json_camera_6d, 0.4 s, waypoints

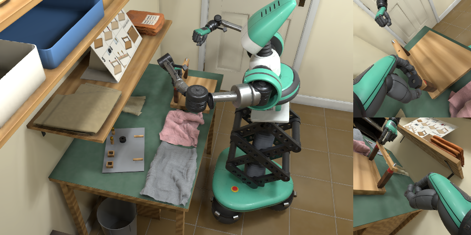R 126 -461 2170, -40 85 34, -68 -2 -74, 0, tips 35 65 102, 20 42 64, 5 40 64, -10 38 59, -22 37 55. L -3 -200 1867, -1 74 68, -41 61 -67, 35, tips 16 -20 125, 24 -70 126, 6 -70 126, -10 -43 58, -22 -42 52. Base. Camera 1286, 0 -74 -67
{"right": {"position": [0.126, -0.461, 2.170], "rotation": [0.617, 0.528, -0.583, -0.676, -0.024, -0.737], "gripper": 0.000, "thumb": [0.035, 0.065, 0.102], "index": [0.020, 0.042, 0.064], "middle": [0.005, 0.040, 0.064], "ring": [-0.010, 0.038, 0.059], "little": [-0.022, 0.037, 0.055]}, "left": {"position": [-0.003, -0.200, 1.867], "rotation": [0.911, 0.286, -0.297, -0.412, 0.613, -0.674], "gripper": 0.035, "thumb": [0.016, -0.020, 0.125], "index": [0.024, -0.070, 0.126], "middle": [0.006, -0.070, 0.126], "ring": [-0.010, -0.043, 0.058], "little": [-0.022, -0.042, 0.052]}, "base": [0.000, 0.000, 0.000]}

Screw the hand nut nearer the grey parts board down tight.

{"right": {"position": [0.127, -0.461, 2.170], "rotation": [0.617, 0.528, -0.583, -0.676, -0.024, -0.737], "gripper": 0.000, "thumb": [0.035, 0.065, 0.103], "index": [0.020, 0.042, 0.064], "middle": [0.005, 0.040, 0.064], "ring": [-0.009, 0.037, 0.059], "little": [-0.021, 0.037, 0.055]}, "left": {"position": [-0.003, -0.200, 1.867], "rotation": [0.911, 0.286, -0.297, -0.412, 0.613, -0.674], "gripper": 0.051, "thumb": [0.015, -0.014, 0.125], "index": [0.023, -0.079, 0.125], "middle": [0.006, -0.080, 0.126], "ring": [-0.009, -0.039, 0.062], "little": [-0.021, -0.039, 0.056]}, "base": [0.000, 0.000, 0.000]}
